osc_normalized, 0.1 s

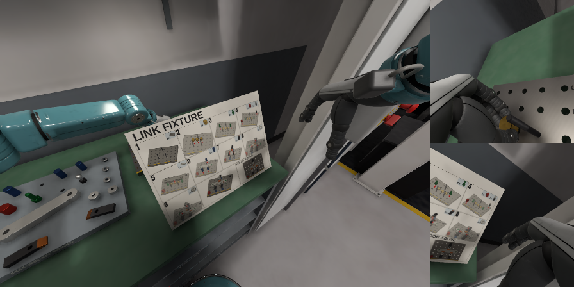R 405 -208 278, 0 0 -100, 100 0 0, 96, tips 15 -12 123, 21 106 124, 4 106 125. L 635 226 53, 0 0 -100, -98 19 0, 17, tips 15 -31 124, 21 -64 125, 4 -61 125. Base. Camera 162 2 475, 72 2 -69, 3 -100 0

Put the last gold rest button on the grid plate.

[0.000, 0.000, 0.000, 0.000, 0.000, 0.000, -1.00, 0.000, 0.000, 0.000, 0.000, 0.000, 0.000, 0.000, 0.000, 0.000, 0.000, 0.001, -0.021, 0.000, 0.000, 0.000, 0.96, 0.000, 0.000, 0.000, 0.000, 0.000, 0.000, 0.000, 0.000, 0.000, 0.000, 0.000, 0.000]
